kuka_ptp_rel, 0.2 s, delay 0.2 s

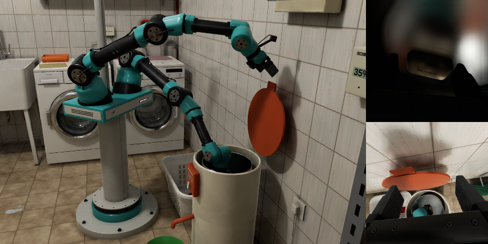R joints -16 62 39 5 44 -35, 909 -23 1061, 52 48 -70, 68 -74 0, 94. L joints -12 110 32 -9 35 151, 733 -67 428, 8 -27 -96, 74 66 -12, 94. Camera 1198 -1411 1302, -42 84 -34, 89 45 1

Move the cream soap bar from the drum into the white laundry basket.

L: PTP_REL {A1 0.01, A2 0.11, A3 -0.27, A4 0.07, A5 0.20, A6 -0.12}
L: GRIP(88.0)
